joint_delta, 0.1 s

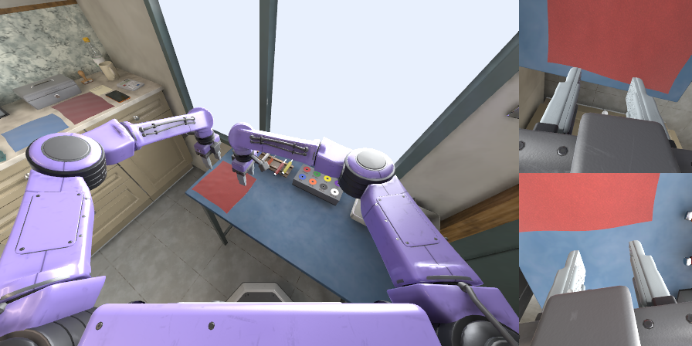R joints 89 3 83 66 -58 -99 33, 538 52 99, 1 0 -100, 88 -48 1, 49. L joints 104 25 55 67 -42 -82 -62, 622 198 97, 1 0 -100, -88 48 -1, 50. Torso joints 743. Base. Head 0 52. Camera 125 0 652, 62 0 -79, 0 -100 0

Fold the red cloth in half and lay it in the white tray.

R477448475451486536533500 L464513499481480522422500 B500500500 E499501
